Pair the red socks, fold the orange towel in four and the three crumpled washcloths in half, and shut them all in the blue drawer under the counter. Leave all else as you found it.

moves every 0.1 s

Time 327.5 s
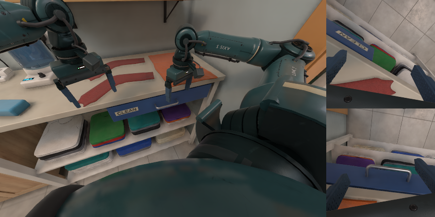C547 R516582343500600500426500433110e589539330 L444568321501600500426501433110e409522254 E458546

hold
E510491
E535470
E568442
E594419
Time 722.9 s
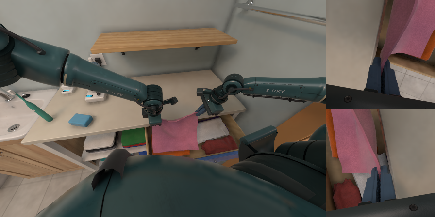C549 R543615336466593513483480596003e621543289 L489616326495596527517528405003e433520288 E480549

R500512499502500499500 L499512502501501501500
R500515499502501499500 L499514502e500514504
R500517498502501499500e499504503 L500515501e495520505
R500516498 L499515502502500500500
R501516497502501500500 L499515501502501500500
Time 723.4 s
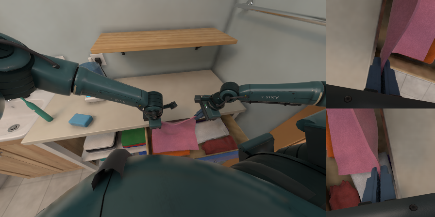C549 R543623335468593516484478596003e620544291 L488623327495596529516529406003e433527290 E480549

R501515498503501500500 L500515500502501500500e497514502
R501516496502501499500 L500515500e496521503
R500516496502501499500 L499515500502501501500e496519502
R500515495502501499500 L499514499e497514501
R501515494502501499500 L499514497502502500500e497515501
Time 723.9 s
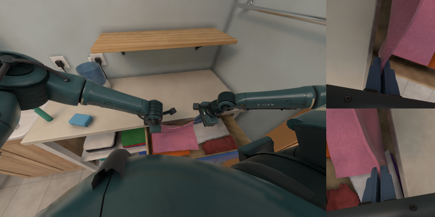C549 R543631334469593520485475596003e619545292 L488630326495595531514532406003e432535291 E480549

R501514493503502499500e498505501 L499513496502502500500e494516501
R501514492503502499500e500506499 L499514494503501500500
R501514491502502499500 L501513493503501500500
R501513491502501499500 L501512493
R501513490502501499500e500502502 L501512493502501501500e500511500
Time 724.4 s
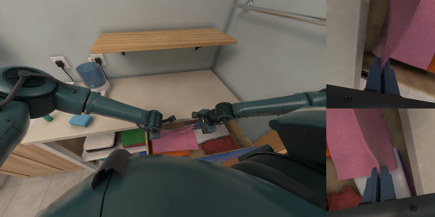C549 R544638330472593525488471595003e618548294 L488638324495594535512535407003e431542291 E480549

R501512489502501499500e499504501 L501512492503501501500e498515499
R501511489502501500500e500505500 L501512491503501500500e497518498
R502511488502501500500e500506499 L501511491503501500500e498515498
R502511488502501499500e500506499 L501510491
R502511487 L501510489503500500500
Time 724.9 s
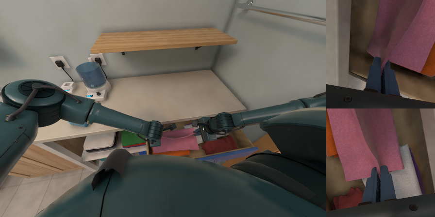C549 R544644324474592528489468594003e618550294 L489644319495592539510539409003e430549291 E480549

R501510487501501499500 L501510488503501501500
R501509487 L502509488503501501500
R501507488502501500500 L502507490
R501506490 L501506491502500500500
R501505492 L501505493
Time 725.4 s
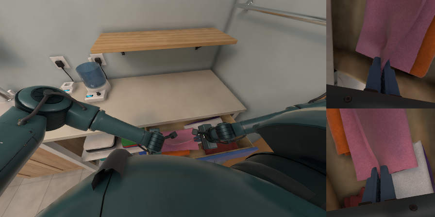C549 R545649318475592531490466593003e617552294 L489648313495590543509543410003e431553291 E480549

R501503494501500499500 L501503494e497509498
hold
R500501499
hold
hold
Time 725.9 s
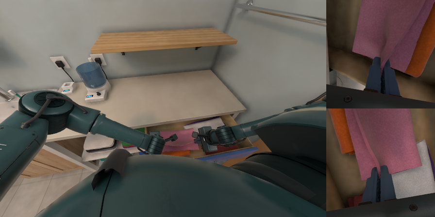C549 R545650316476592532490465593003e617553294 L490649312495590543510543410003e431556290 E480549

hold
R500499500500500500537 L500500500501500500540
L500500500501500500540
L500501500500500500538
L500500500
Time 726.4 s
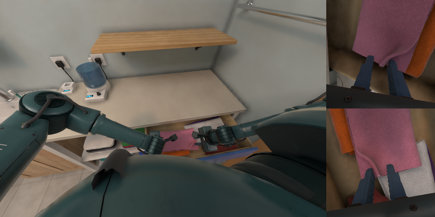C549 R545650317476592532490465593026e617553294 L489649312495590543510544411029e431556290 E480549

hold
hold
hold
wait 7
R500499500 L500499500
R500492500498500501500 L501493498
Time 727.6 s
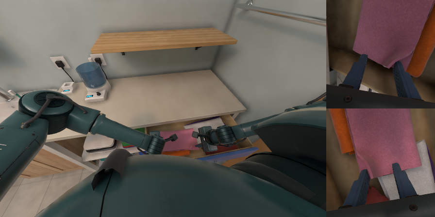C549 R545649316476592531490465593040e617553294 L489648312495590543510544411045e431556290 E480549

R501483499496499501500 L501484496
R503475497494498502500 L500474495500501499500
R505472495492498503500 L498466495499501498500
R507475493491498504500 L495463496498501494500
R508480490490497504500 L492464497497501491500
